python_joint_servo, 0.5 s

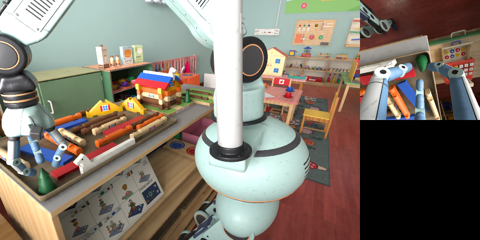R joints -54 35 98 -9 43 15, 289 423 906, -1 0 -100, 70 72 -1, 38, tips 0 -27 146, 24 13 146, -24 13 146. Torso joints 281. Base. Camera -206 589 1197, 49 -78 -40, -84 -54 1
arm.servo_j([-0.943, 0.619, 1.714, -0.153, 0.745, 0.255])
arm.gripper.move(0.038)
arm.move_thumb(0.000, -0.027, 0.146)
arm.move_index(0.024, 0.013, 0.146)
arm.move_middle(-0.024, 0.013, 0.146)
torso.move(0.281)
base.move(0.000, 0.000, 0.000)

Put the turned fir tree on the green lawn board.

arm.servo_j([-0.936, 0.678, 1.691, -0.159, 0.708, 0.255])
arm.gripper.move(0.039)
arm.move_index(0.024, 0.013, 0.147)
arm.move_middle(-0.024, 0.013, 0.147)
